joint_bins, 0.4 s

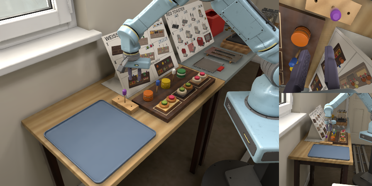R joints 4 43 -17 94 3 54 59, 591 -145 136, -1 1 -100, 98 -21 -1, 27. Torso joints 504. Camera 586 703 647, -3 -82 -57, -100 3 0

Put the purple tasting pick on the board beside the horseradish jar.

117 146 127 104 129 135 142 94 128
